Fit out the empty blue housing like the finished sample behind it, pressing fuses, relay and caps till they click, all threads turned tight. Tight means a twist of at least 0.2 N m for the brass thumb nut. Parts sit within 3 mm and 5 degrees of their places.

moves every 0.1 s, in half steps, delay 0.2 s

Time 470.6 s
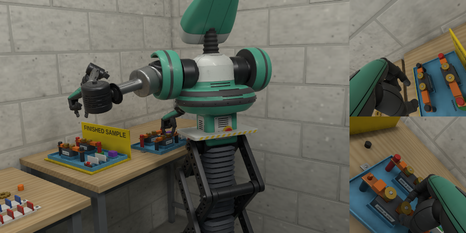C511 R490608662495600502412494546009t514529624i515563626m507544565r490541557l479541552e585527685 L395569612500600500592500460017t515476624i515431625m507456574r490460566l478461559e436537520

R503498499500520500500t506533486i505467484m500501499r499501499
R502500501500522500500t507534485i506466483r500502499
R502500501500522500500t508537482i507463480
R500498500500522500500t508539481i507461478
R502498501500522500500t509539481
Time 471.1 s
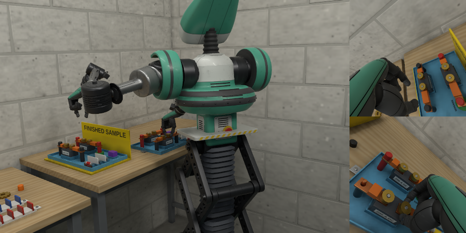C511 R490608662495600503423494564009t513530624i516563626m507545563r490543556l478542551e582530685 L395569612500600500592500460017t515476624i515431625m507456574r490460566l478461559e436537520

R502500501500522500500
R502500501501522498500
R502498501501522498500
R502498501502522501500
R502500501502522501500
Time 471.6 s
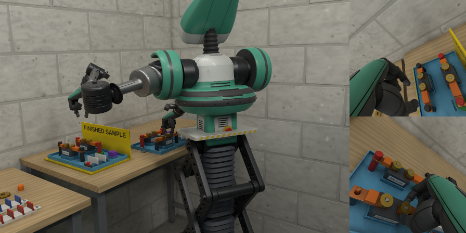C511 R490608662496600504436494576009t512530624i516563626m507545563r490543556l478542551e577533684 L395569612500600500592500460017t515476624i515431625m507456574r490460566l478461559e436537520

R502500501500522500500
R503498499500520500500t512539481i507462479
R503498499500516500500
R502500501500510500500
R502498501500508500500
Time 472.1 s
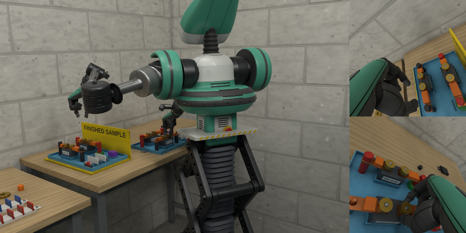C511 R490608661496600505451494587009t511530624i516563626m507545563r490543556l478542551e573536683 L395569612500600500592500460017t515476624i515431625m507456574r490460566l478461559e436537520

R503498499500508500500t514539480
R502500501500508500500
R502500501500508500500
R503498499500508500500
R503498499500508500500
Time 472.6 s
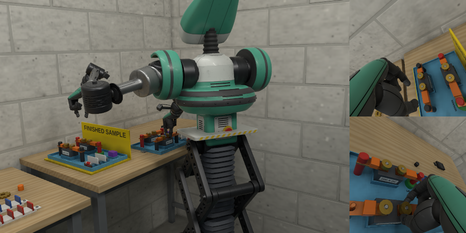C511 R490608662497600505457494590009t512530624i516563625m507545563r490543556l478542551e571537682 L395569612500600500592500460017t515476624i515431625m507456574r490460566l478461559e436537520

R502500501500508500500
R502500501500508500500t514539480
R503498499500508500500
R503498499501508498500
hold
